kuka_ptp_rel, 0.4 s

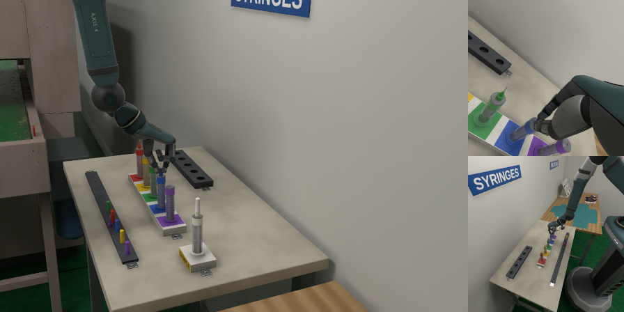R joints 21 44 129 -32 3, 503 -153 134, 5 1 -100, 92 -39 5, 0, tips 15 39 124, 17 55 126, 7 43 69. Torso joints 799. Base. Camera -145 -1120 597, 64 69 -34, 74 -67 3

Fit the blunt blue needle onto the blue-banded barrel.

PTP_REL {A1 0.08, A2 -1.05, A3 0.61, A4 0.39, A5 -0.06}
SET_thumb({thumb_x -0.6, thumb_y -5.0, thumb_z 1.1})
SET_index({index_x -0.6, index_y 4.4, index_z 1.1})
